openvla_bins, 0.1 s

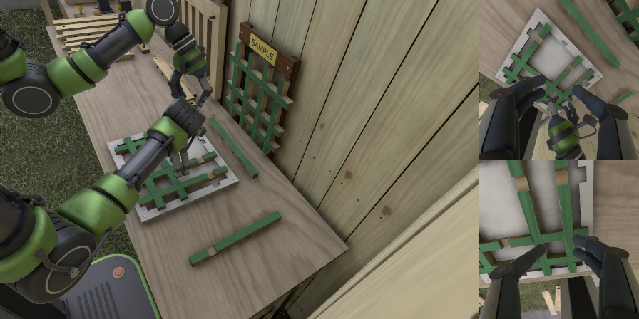R -183 17 807, -12 69 72, 48 67 -56, 41, tips 0 -30 145, 12 28 146, -12 29 147. L -141 -175 802, -12 67 73, 93 34 -16, 40, tips 0 29 145, 12 -28 147, -12 -28 147. Base. Camera 721, 11 -68 -73

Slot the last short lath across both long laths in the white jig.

128 141 109 128 133 133 82 128 128 128 128 128 128 128 128 128 136 147 122 127 133 135 82 128 128 128 128 128 128 128 128 128 128 128 128
